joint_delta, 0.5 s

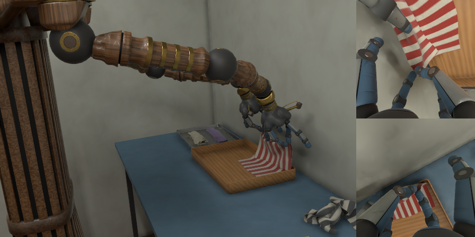R joints 6 77 -106 54 65 -55 -137, 916 32 170, 42 1 -91, -86 -31 -40, 0, tips 0 -8 180, 116 0 177, 0 11 179, -116 0 177. L joints 37 66 -90 71 49 -63 59, 911 249 177, 42 2 -91, -86 -31 -41, 0, tips 0 10 180, 115 0 177, 0 -10 179, -116 0 177. Torso joints 513. Base. Camera 121 -1334 725, 22 94 -26, 97 -25 -8

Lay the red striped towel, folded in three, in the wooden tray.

R496490499491494507500500t500524485i500500500m500469478r500500500 L495491500485494512495500t500478485i500500500m500530478r500500500 B500500500
